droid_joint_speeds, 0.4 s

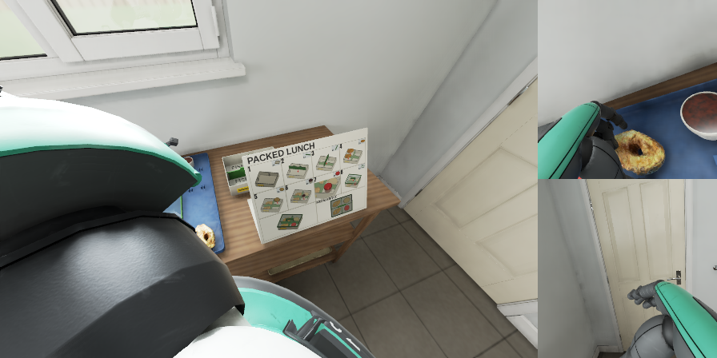R joints -11 124 37 137 52 -59 143, 472 -161 1376, 67 44 -60, 69 -65 30, 96, tips 15 -12 123, 21 106 124, 4 106 125, -13 107 122, -28 104 102. L joints 65 102 -117 79 -135 31 -75, 178 761 889, 0 1 -100, -13 -99 -1, 50, tips 15 -2 124, 15 -91 126, 7 -43 74, -10 -40 66, -21 -39 60. Torso joints 398. Base. Head 40 48. Camera 66 51 1454, 50 43 -75, 64 -77 -1

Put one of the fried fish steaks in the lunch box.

[0.00, 0.00, 0.00, 0.00, 0.00, 0.00, 0.00, 0.00, 0.000, 0.000, 0.000, 0.000, 0.000, 0.000, 0.000, 0.000, 0.000, 0.000, 0.000, 0.000, 0.000, 0.000, 0.000, 0.00, -0.01, -0.01, -0.01, 0.00, -0.01, 0.01, 0.53, 0.000, -0.008, 0.002, 0.000, 0.013, 0.000, 0.000, 0.000, 0.000, 0.000, 0.000, 0.000, 0.000, 0.000, 0.000, 0.000, 0.000, 0.000, 0.000, 0.00, 0.00]
